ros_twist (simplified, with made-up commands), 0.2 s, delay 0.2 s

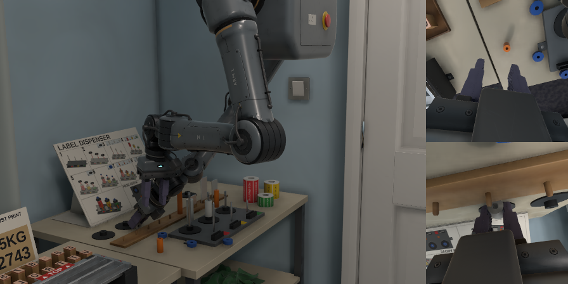R 492 48 803, 70 -1 -72, 1 100 0, 22. L 305 183 939, 14 0 -99, -50 -86 -7, 40. Base. Camera -547 1247 1347, 52 -84 -18, -85 -52 -2

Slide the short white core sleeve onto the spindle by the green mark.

right_twist: {linear: {x: -0.008, y: -0.014, z: 0.118}, angular: {x: 0.06, y: 0.14, z: -0.06}}
right_gripper: {position: 0.001}
left_twist: {linear: {x: 0.000, y: 0.000, z: 0.000}, angular: {x: 0.00, y: 0.00, z: 0.00}}
left_gripper: {position: 0.041}
cmd_vel: {linear: {x: 0.000, y: 0.000}, angular: {z: 0.00}}
